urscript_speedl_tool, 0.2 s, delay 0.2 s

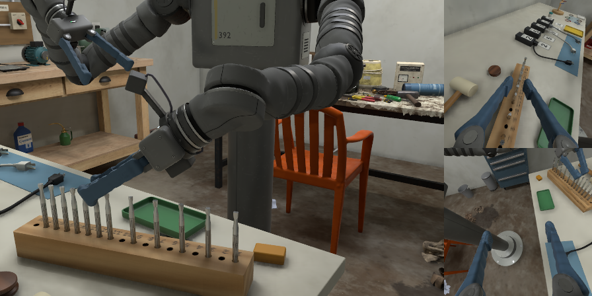R -270 116 976, 68 66 -31, -51 12 -85, 124. L -187 240 563, -82 56 13, 16 0 99, 25. Camera 367, 0 30 95, 100 0 0

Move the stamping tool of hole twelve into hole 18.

speedl(in_tool([0.000, 0.000, 0.000, 0.00, 0.00, 0.00]), a=5) # right
rq_move(0) # right
speedl(in_tool([-0.011, -0.002, 0.007, 0.00, 0.00, 0.00]), a=5) # left
rq_move(205) # left
